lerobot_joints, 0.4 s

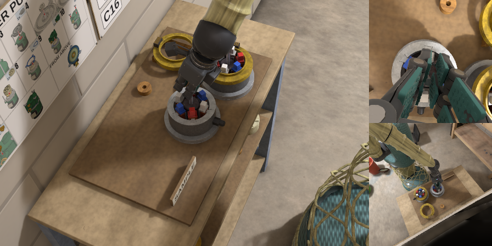R joints 150 2 29 122 -64 -35 105, 648 -38 148, 32 -15 -94, -44 -90 0, 10. Torso joints 557. Camera 489 718 1105, 13 -56 -82, -99 -15 -5
{"j1.pos": 149.7, "j2.pos": 1.7, "j3.pos": 29.5, "j4.pos": 121.6, "j5.pos": -64.4, "j6.pos": -35.2, "j7.pos": 105.2, "grip.pos": 9, "t1.pos": 557.1}

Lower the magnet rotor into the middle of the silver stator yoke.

{"j1.pos": 148.9, "j2.pos": 1.0, "j3.pos": 29.0, "j4.pos": 121.7, "j5.pos": -65.2, "j6.pos": -34.2, "j7.pos": 106.2, "grip.pos": 6, "t1.pos": 557.6}
